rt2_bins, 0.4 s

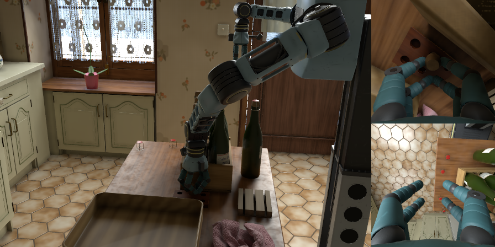R 308 -441 393, 0 0 -100, -10 99 0, 33, tips 19 -25 131, 19 25 131, -19 25 131, -19 -25 131. L 417 92 42, 0 0 -100, -77 -64 0, 20, tips 19 18 130, 19 -18 131, -19 -6 126, -19 5 126. Base. Camera 245 1291 724, 16 -93 -34, -98 -17 1

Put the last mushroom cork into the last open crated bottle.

0 128 128 128 128 128 128 180 128 128 128 128 128 128 128 128 128 128 128 128 128 128 193 128 128 130 243 128 128 128 128 127 128 128 128 128 128 128 128 128 128 128
